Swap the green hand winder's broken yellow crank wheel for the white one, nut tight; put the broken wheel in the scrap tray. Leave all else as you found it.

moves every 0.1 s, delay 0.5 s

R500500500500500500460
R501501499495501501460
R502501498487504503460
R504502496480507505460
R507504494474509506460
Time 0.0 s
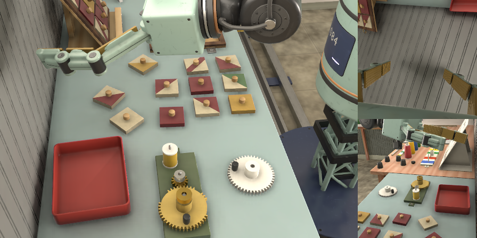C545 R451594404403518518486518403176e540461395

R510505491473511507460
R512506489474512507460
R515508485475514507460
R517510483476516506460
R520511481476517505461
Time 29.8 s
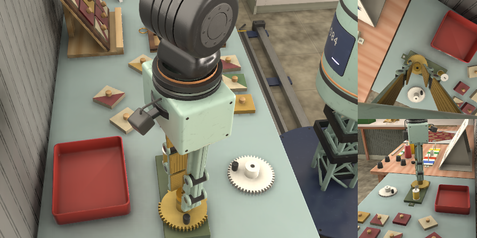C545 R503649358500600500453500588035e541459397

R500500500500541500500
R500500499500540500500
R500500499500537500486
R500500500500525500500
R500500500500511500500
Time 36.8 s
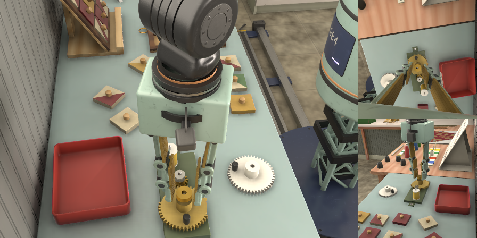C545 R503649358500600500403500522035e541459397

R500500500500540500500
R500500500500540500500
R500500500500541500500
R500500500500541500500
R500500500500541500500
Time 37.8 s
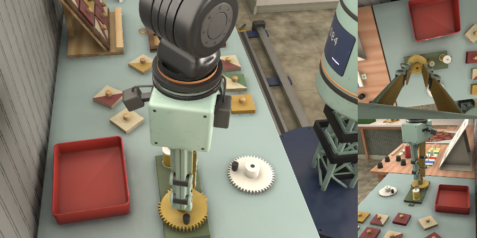C545 R503649358500600500523500597035e541459397

R500500500500510500500
R501500500500503500500
hold
R500500500500499500495
hold
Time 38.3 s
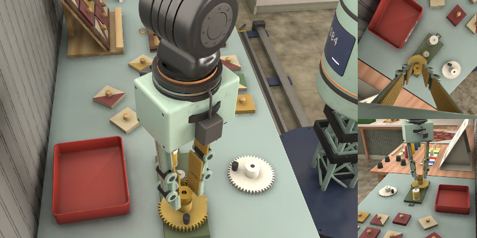C545 R503649358500600500584500554035e541459397

hold
hold
R501500500500483500500
R501500500500466500500
R500500500500460500500
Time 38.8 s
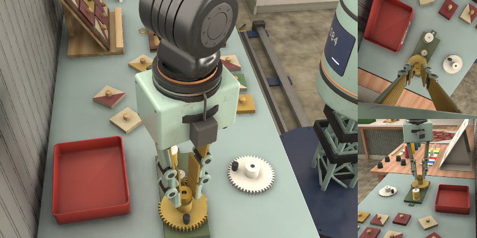C545 R503649358500600500589500545025e541459397

R500500500500460500500
R501500500500460500500
R501500500500460500500
R501500500500460500500
R501500500500460500500
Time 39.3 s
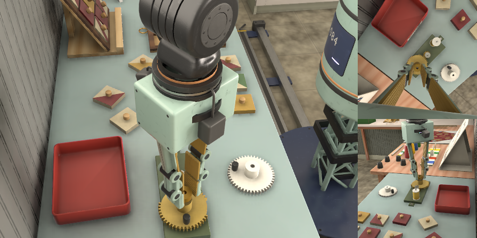C545 R503649358500600500569500572025e541459397

R501500500500460500500
R501500500500460500500
R501500500500459500500
R501500500500459500500
R501500500500460500500
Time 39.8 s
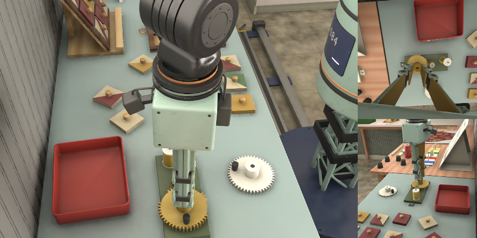C545 R503649358500600500507500600025e542459397

R501500500500461500500
R500499500500460500500
R500499500500460500500
R500500500500460500500
R501500500500460500500
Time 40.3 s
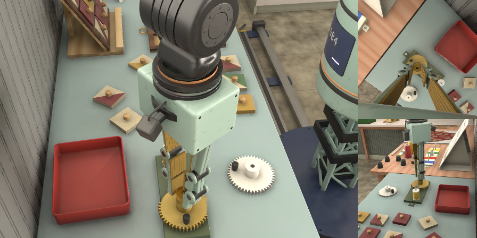C545 R503648358500600500429500570025e542459397

R500500500500460500500
R500499500500460500500
R500499500500460500500
R500499500500460500500
R500499500500460500500
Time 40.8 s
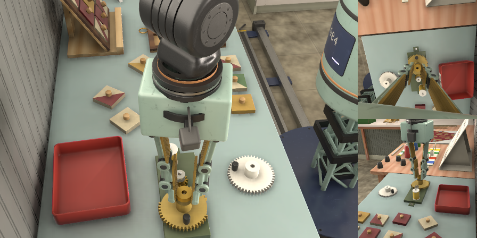C545 R503648358500600500400500509025e542459397

R500498500500460500500
R500498500500460500500
R500498500500460500500
R500497500500460501500
R500497500500463500500
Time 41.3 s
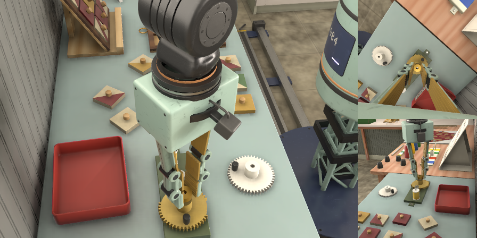C545 R503648358500600500423500437025e541459397

R500498500500477500500
hold
hold
hold
R500496500
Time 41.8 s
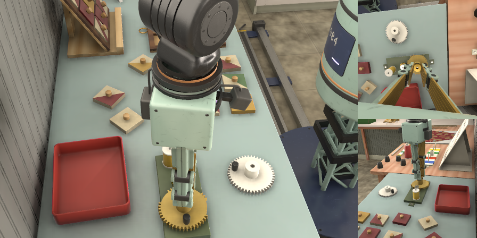C545 R503648358500600500496500400025e542459397

R501490500
R501483500500501500500
R504479500500503500500
R511483498500508500500
R518491496500513500500
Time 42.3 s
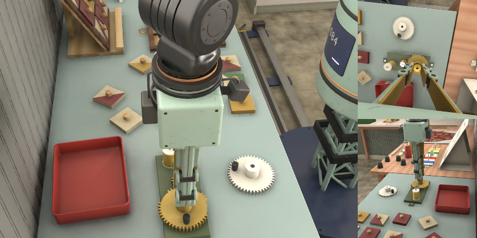C545 R503647358500600500509500400025e542459397

R522498495501516500500
R523499495501517499500
R524500494500517499500
R523501495500517499500
R521502495500517499500
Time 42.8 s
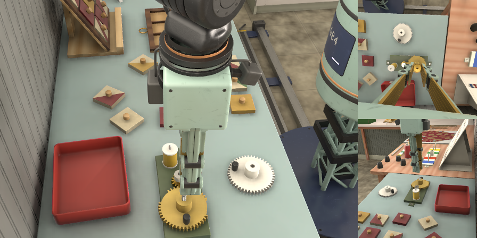C545 R506639358500600499500499400025e547452400

R519505496500517499500
R516509497499517499500
R513512497499517499500
R508516498500517499500
R505520499500517499500
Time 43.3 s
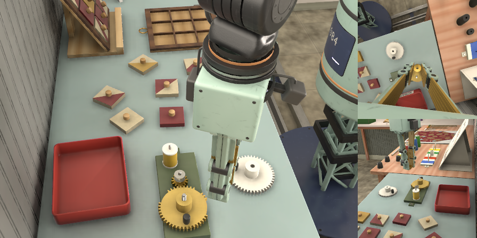C545 R519639355499600500468500405025e555450397

R502523500500517500500
R500525500500516500500
R500523500499515500500
R500519500499513500500
R500514500500509501500
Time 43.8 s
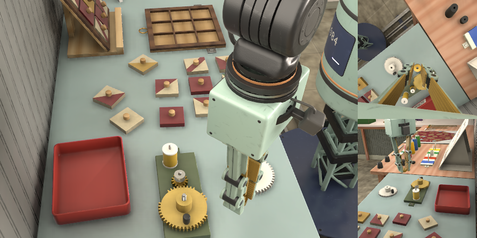C545 R526646353500600500439500421025e556453392

R500511500500506501500
R500508500
R500505501500501500519
R500503500
hold
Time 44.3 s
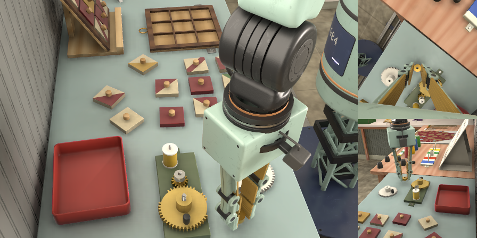C545 R526658353501600500419500441025e551461385

hold
hold
hold
R500496500
R500489500
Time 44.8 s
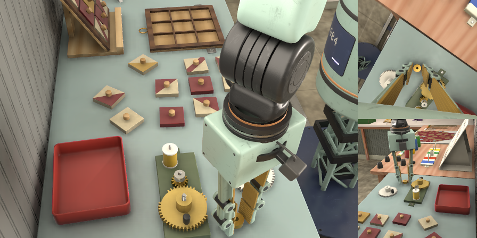C545 R526661353500600500417500445041e550465383

R500479501500503500500
R500472500500508500500
R498469501499512500500
R496470501498514501500
R493476502496515502500
R491484503495516503500
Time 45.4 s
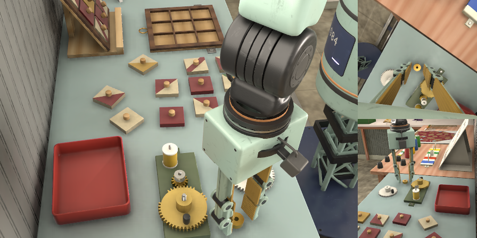C545 R526659353500600500417500445044e551463384

R488491504494516504500
R488494504493515504500
R488496503492515504500
R487498504492515504500
R487500504492515505500
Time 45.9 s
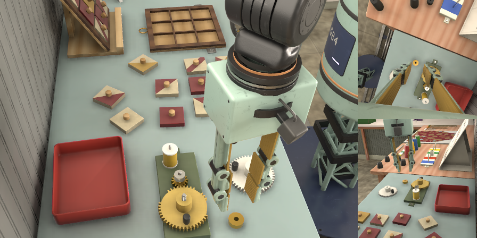C545 R524643354497600495405495468044e556451394

R486500505492515505500
R487500506491515504500
R486500506490514503500
R487500505489514502500
R488499504489513500500
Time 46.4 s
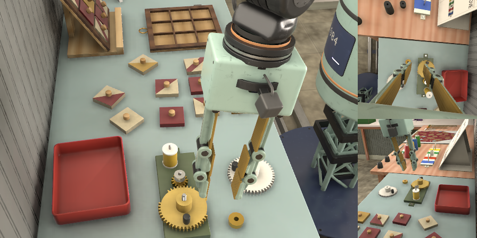C545 R517640356487598484401486498044e556447400

R487500504488512498500
R488501504487511497500
R489506503487510496500
R491512503489509495500
R494521502493505496500
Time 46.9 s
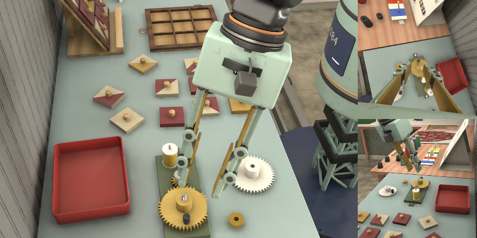C545 R510640358476593471406484529044e552447404

R498525501
R500523500499500500500
R500517500
R500511500
R500508500
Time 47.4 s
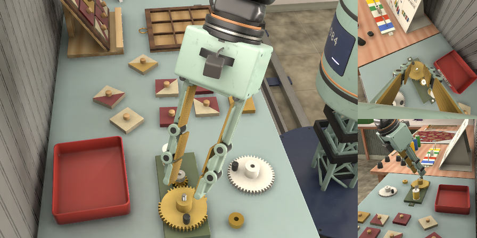C545 R504644360475587457413499549044e540452408

R500504500
hold
hold
R500500500500500500477
hold
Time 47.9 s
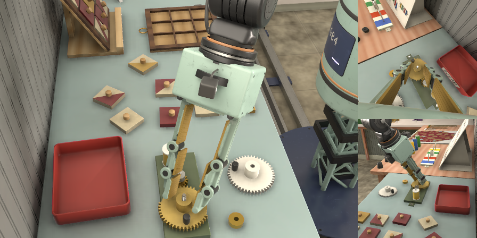C545 R504654360476586456413500549044e531463403

hold
hold
hold
hold
R500500500500500500493
R500500500500500500504
